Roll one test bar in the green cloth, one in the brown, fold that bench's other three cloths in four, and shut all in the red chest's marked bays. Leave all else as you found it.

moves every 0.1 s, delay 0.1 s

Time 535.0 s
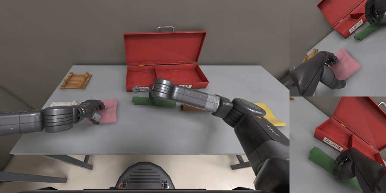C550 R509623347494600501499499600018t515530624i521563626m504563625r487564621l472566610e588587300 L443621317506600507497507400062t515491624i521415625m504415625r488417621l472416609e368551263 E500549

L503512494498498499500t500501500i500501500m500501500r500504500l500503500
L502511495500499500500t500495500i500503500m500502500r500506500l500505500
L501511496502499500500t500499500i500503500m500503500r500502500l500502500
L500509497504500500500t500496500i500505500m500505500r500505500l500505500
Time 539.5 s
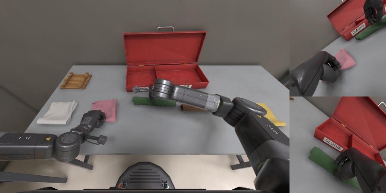C550 R509623347493600501499499600018t515530624i521563626m504563625r487564621l472566610e588586300 L443631316507593537500537407000t516456621i521443624m504443624r488445622l472443609e369563263 E500549

Lt501491496
Lt502491497
hold
Li500509497
Lt502491496m501503499r500501500
hold
Lt501490496
hold
L501498501499500501500
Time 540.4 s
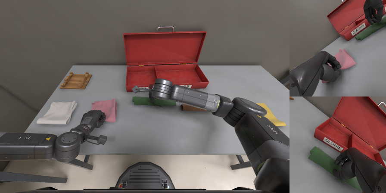C550 R509623347493600501499499600018t515530624i521563626m504563625r487564621l472566610e588586300 L443631316507593537500537407000t516456621i521443625m505444624r488447622l472445609e369563263 E500549

L501494505496500501500i499510497l500501500
L501490509494500501500m500503499
L501486512492499501500
L501482514491499502500m500503499r500501500
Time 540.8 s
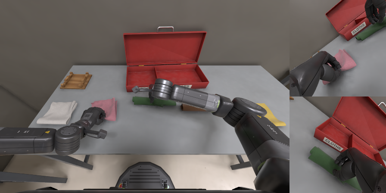C550 R509623347494600501499499600018t515530624i521563626m504563625r487564621l472566610e588586300 L443627320506596529500529404000t515457622i520444625m505445624r488447622l472446609e369560265 E500549

L502479516492500502500t502489495i500510496
L502479515494500501500
L501481513496500501500e503484507
L501486509497500501500e503488506
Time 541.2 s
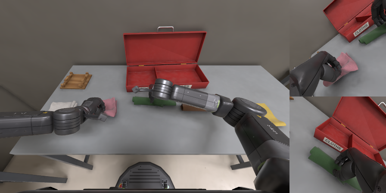C550 R509623347494600501499499600018t515530624i521563626m504563625r487564621l472566610e588586300 L443620325504598520500520402000t516457621i521444625m505446624r488448622l472446609e369555267 E500549

hold
L501498500
hold
hold
hold
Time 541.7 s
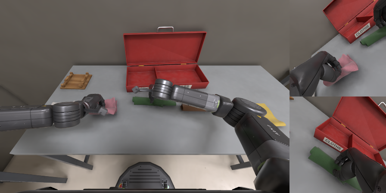C550 R509623347494600501499499600018t515530624i521563626m504563625r487564621l472566610e588586300 L444618327503598518500518402000t516457621i521444625m505446624r488448622l472446609e370552269 E500549

hold
R505493499501500500500t500498500i500502500m500502500r500502500l500502500 L501493504501500501500
R509486498t500497500m500503500 L502485509502500501500
R515479497502501499500t500496500i500504500m500504500r500503500l500503500 L503477515503500502500
R519475496502500498500t500498500i500502500m500502500 L503473519503499502500
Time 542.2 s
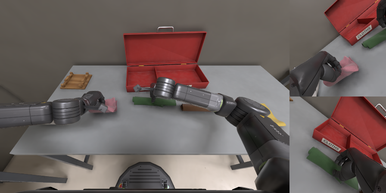C550 R512618346494600503500497600024t515528624i521566626m504566625r487566621l472568610e591584299 L444613331502598520500520402000t516457621i521444625m505446624r488448622l472446609e371550270 E500549

R523475495502500498500t500497500i500504500m500503500r500504500l500504500 L502471519504499502500
R525480495 L502474516504500502500
R527487494501500499500 L503479512503500501500e503490505
R529492494 L503483509503500500500e502491504
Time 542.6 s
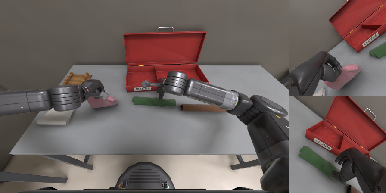C550 R521610345496600505500495600029t515525624i521569626m504569625r487570621l472572610e597580297 L444603338500597525500525403000t516457621i521444625m505446624r488448622l472446609e372547272 E500549

R534495492500500499500 L503485506
R537496490500500499500 L503487505502500500500
R540496489500500499500e533488474 L503487505
R544496488500500499500e535485468 L502488504502500500500
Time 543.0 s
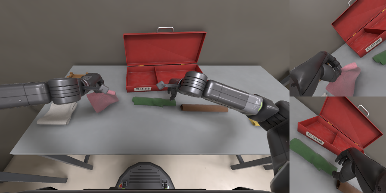C550 R536609341498600506500494600030t515525624i521570626m504569625r487570621l472572610e609577289 L445597341500596528500528404000t516457621i521444625m505446624r488448622l472446609e373544273 E500549

R547496488500500499500 L502488504502500500500
R547496487 L502488504502500500500
R547498486500500499500 L503490504502500500500
R547497487 L503490503
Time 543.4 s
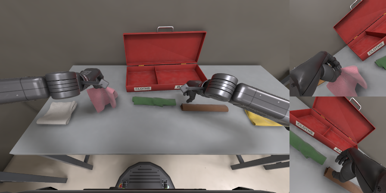C550 R556607336499600506500494600030t515525624i521570626m504569625r487570621l472572610e624571273 L446592344500595530500530405000t516457621i521444625m505446624r488448622l472446609e373543274 E500549

R548497487 L503490503501500500500
R546498488 L503490504502500500500
R545499488 L503491505
R544499489501501499500t500498500i500501500m500501500r500501500l500501500 L503491505501500500500
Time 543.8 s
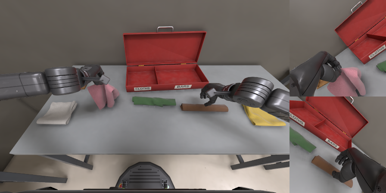C550 R576606331499600506499494600030t515525624i521570626m504569625r487570621l472572610e634561252 L447588346500595532500532405000t516457621i521444625m505446624r488448622l472446609e374541276 E500549

R543499489 L504491505502500500500e505493505
R543500489t501498500i500502500m500502500r500502500l500502500 L505490506
R546501489501500500500 L506490507502500500500
R548503488t500498500i500502500m500502500r500502500l500502500e497479466 L507490507
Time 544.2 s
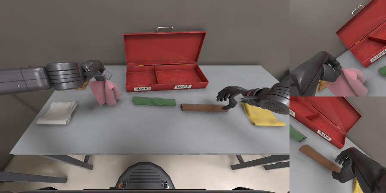C550 R596607326500600507500493600033t515523624i521571626m504571625r487572621l472574610e637550234 L450584348500594534500534406000t516457621i521444625m505446624r488448622l472446609e376539278 E500549

R548503488501500500500t500498500 L508490507502499500500
R548503489t500497500i500502500m500502500r500502500l500502500 L509490507502499500500
R547504489501500500500t500498500m500502500 L510491507
R545504489502500500500t500498500i500502500m500502500r500502500l500502500 L509491507501500500500
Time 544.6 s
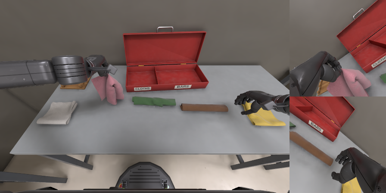C550 R617609321500600509500491600038t515521624i521573626m504573625r487574622l472576610e635541221 L453580352499593537501537407000t516457621i521444625m505446624r488448622l472446609e379537282 E500549

R542504490 L508492506502500500500
R538504490501500500500t500498500i500502500m500502500r500502500l500502500 L508492506502499500500
R532503492 L507493506
R526502494501500499500t500498500i500502500m500502500r501502500l500502500 L505494505501500500500
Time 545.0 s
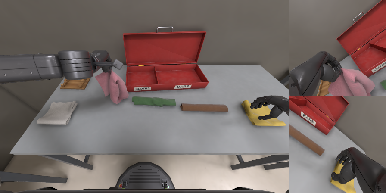C550 R635611317499599511500489599042t515519624i521575626m504575625r487576622l472578610e633537216 L458576354499592539501539408000t516457621i521444625m505446624r488448622l472446609e383535286 E500549

R518501495 L503496503
R510500497r500501500 L501498502
R504500499500500500500
hold
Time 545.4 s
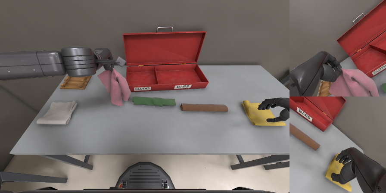C550 R642611315500599512500488599045t515517624i521577626m504576625r488577622l472579610e633538214 L459575355499592539501539408000t516457621i521444625m505446623r488448622l472446609e384534288 E500549

hold
hold
hold
hold
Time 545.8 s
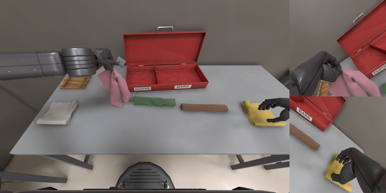C550 R642612315500599512500488599045t515517624i521577626m504576625r487577622l472579610e633538214 L459575355499592539501539408000t516457621i521444625m505446623r488448622l472446609e384534288 E500549

R498499501 L498500501
hold
hold
R498498500
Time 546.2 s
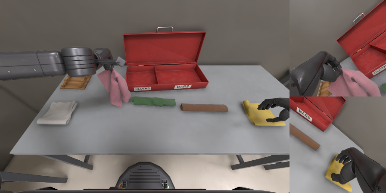C550 R642612315500599512500488599045t515517624i521577626m504576625r487577622l472579610e633538214 L459575356499592539501539408000t516457621i521444625m505446623r488448622l472446609e384534288 E500549

hold
R499499500
hold
hold
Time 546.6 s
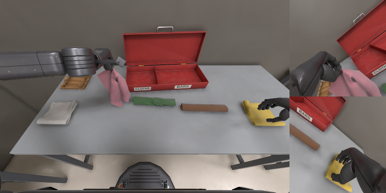C550 R642612315500599512500488599045t515517624i521577626m504576625r487577622l472579610e633538214 L459575356499592539501539408000t516457621i521444625m505446623r488448622l472446609e384534288 E500549

hold
hold
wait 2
Rt500497500i499503500m500498499
Rt500490501i498512501m501484491r500489496l501497499
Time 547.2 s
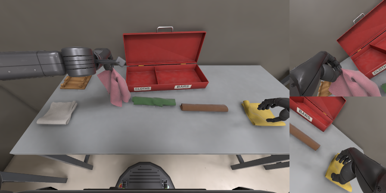C550 R642612315500599512500488599045t515517624i521577626m504576625r487577622l472579610e633538214 L459575356499592539501539408000t516457621i521444625m505446623r488448622l472446609e384534288 E500549

Rt500480501i496521500m501472474r501473483l504478493
Rt500476499i495522498m502472457r502467463l506464477
Rt501481497i498516497m500485465r503476453l505467458
Ri498508498m501496479r501491466l502483461
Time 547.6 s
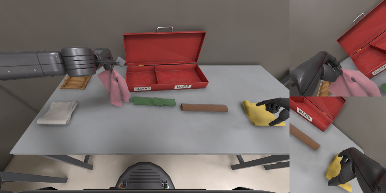C550 R642612315500599512500488599064t515494625i517601625m505545588r489544592l477547593e633538214 L459575356499592539501539408000t516457621i521444625m505446623r488448622l472446609e384534288 E500549

Rt500496499m501499493r501499484l500498477
Ri499500500m501500496l500501492
Rr500500498l500501497
Rt500503501i499499501l501500498
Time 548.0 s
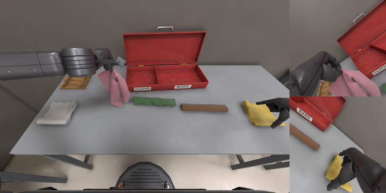C550 R642612315500599512500488599072t515487623i516605624m506543575r490540567l478539561e633538214 L459575356499592539501539408000t516457621i521444625m505446623r488448622l472446609e384534288 E500549

R495497501500499500500 L499498499500501500500
R490494503500498501500t500501500 L499497498500502500500
R483490506500496502500t500503501i500498501 L499494496501505499500
R475487508501494503500t500503501i500496502 L500491494501507499500e491496489
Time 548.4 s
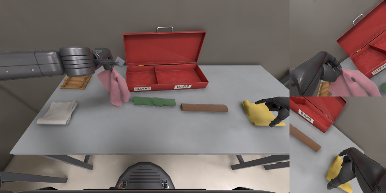C550 R639610316498599512498488599069t515490624i515603624m507544574r490540566l479539560e633538214 L459575355500592540499540408000t516457621i521444625m505446623r488448622l472446609e384534287 E500549

R467484510501493503500t500504501 L500488492500509500500
R462482512501492504500t500502500 L501488491500511500500
R460481514501491505500t500504500i500497500 L501487490501512500500
R459481514500491505500t500503501i500497501 L501488490501513500500
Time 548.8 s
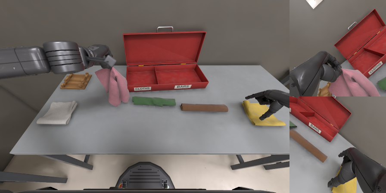C550 R625603321492599513488486598063t515494625i515599626m507544574r490540566l479539559e634539216 L460570351506591540485540410000t516457621i521444625m505446623r488448622l472446609e380533282 E500549

R459483514500490505500t500501500i500501500 L501489490500513499500
R461485513500490505500t500502500i500497500 L501491490500512499500
R463487513500491505500t500507501i500492501m500500499r500500499l500500499 L501493491500512500500
R463489513500491505500t500516502i500483502m500500497r500500497l500500497 L501495491500512500500
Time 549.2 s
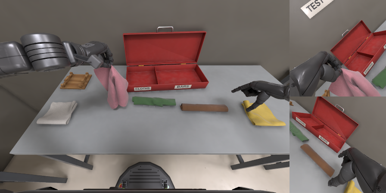C550 R608597326483598511474485595057t515497625i515595626m507544574r490540566l479539559e635542222 L461565347513591539469541414000t516457621i521444625m505446624r488448622l472446609e375534275 E500549

R463490513500490505500t500500499i500502499m499500500r500500501l500500501 L502495491500512499500
R463490513500490505500t500498499i500503499m500500501r500500501l500500501 L502495490501512499500
R462490515499490505500t500490498i500511498 L502496490501512500500
R461490515499489505500t500498499i500502499 L502496490500513500500
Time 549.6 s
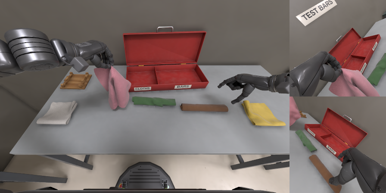C550 R591592332474596508462483591051t515502625i515592626m506544574r490540566l479539559e637548231 L463563342520591537454542422000t516457621i521444625m505446624r488448622l472446609e372535270 E500549

R461491515499489506500t500509501i500491501m500500498r500501499l500500499 L503496490500513499500e495498489
R461492515499489506500t499500500i500501500m499500500r500501500l501500500 L503497489500513499500e497498491
R461492514499488505500t500497499i500503499m500500501r500500501 L503497489500514500500e496502493
R461492514498488505500t500495499l500500501 L503496489500514500500
